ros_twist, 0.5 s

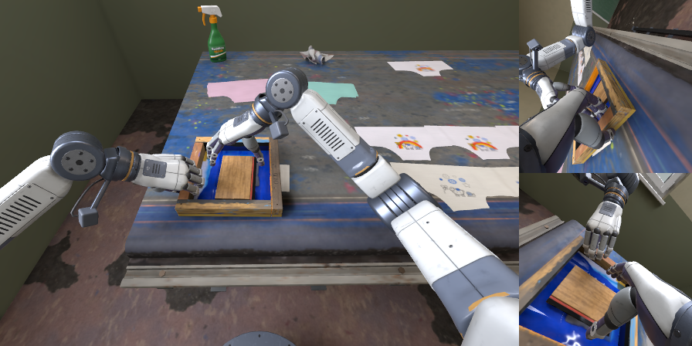R 520 57 56, 0 4 -100, 1 100 4, 96, tips 15 -15 122, 21 108 123, 4 109 124, -13 109 120, -29 107 101. L 453 176 27, 39 -12 -91, 5 99 -11, 22, tips 15 -28 124, 21 -64 126, 4 -65 125, -13 -65 122, -28 -62 110. Base. Head 0 49. Camera 128 0 459, 66 0 -75, 0 -100 0

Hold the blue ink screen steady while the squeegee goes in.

right_twist: {linear: {x: -0.033, y: -0.143, z: 0.134}, angular: {x: 0.00, y: 0.00, z: 0.00}}
right_gripper: {position: 0.096}
right_thumb: {thumb_x: 0.000, thumb_y: 0.000, thumb_z: 0.000}
right_index: {index_x: 0.000, index_y: 0.000, index_z: 0.000}
right_middle: {middle_x: 0.000, middle_y: 0.000, middle_z: 0.000}
right_ring: {ring_x: 0.000, ring_y: 0.000, ring_z: 0.000}
right_little: {little_x: 0.001, little_y: -0.002, little_z: 0.000}
left_twist: {linear: {x: 0.000, y: 0.000, z: 0.000}, angular: {x: 0.00, y: 0.00, z: 0.00}}
left_gripper: {position: 0.045}
left_thumb: {thumb_x: -0.001, thumb_y: 0.030, thumb_z: 0.001}
left_index: {index_x: 0.000, index_y: -0.030, index_z: 0.001}
left_middle: {middle_x: 0.000, middle_y: -0.025, middle_z: 0.001}
left_ring: {ring_x: 0.000, ring_y: -0.029, ring_z: -0.001}
left_little: {little_x: 0.001, little_y: -0.030, little_z: 0.000}
cmd_vel: {linear: {x: 0.000, y: 0.000}, angular: {z: 0.000}}
head: {pan: 0.00, tilt: 0.00}
